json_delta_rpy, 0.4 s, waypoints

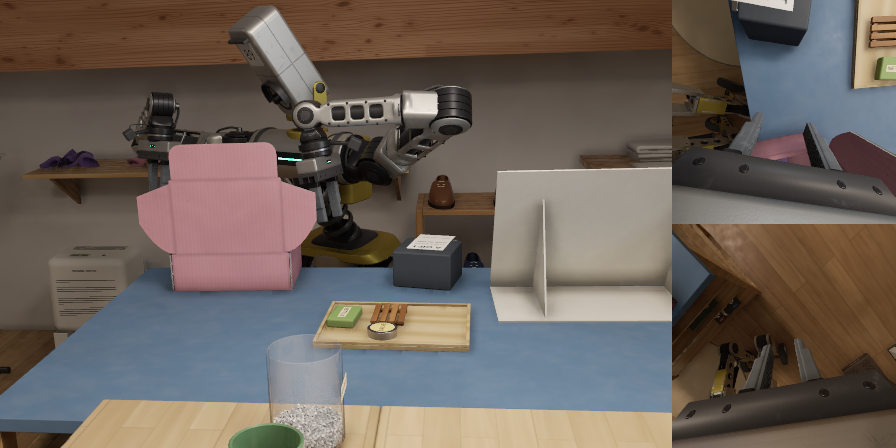R 275 -297 140, 16 0 -99, -1 -100 0, 30. L 299 253 141, 0 20 -98, 99 16 4, 57. Base. Camera 1634 1267 537, -78 -58 -24, -59 81 -4

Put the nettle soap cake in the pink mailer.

{"right": {"position": {"x": -0.1, "y": 0.1, "z": -0.3}, "rotation": {"roll": -0.1, "pitch": 0.0, "yaw": 0.0}}, "left": {"position": {"x": 9.0, "y": 111.2, "z": -1.2}, "rotation": {"roll": 3.7, "pitch": 0.5, "yaw": -27.4}, "grip": 0.61}, "base": {"forward": -0.2, "left": 0.0, "turn_left": 0.0}}
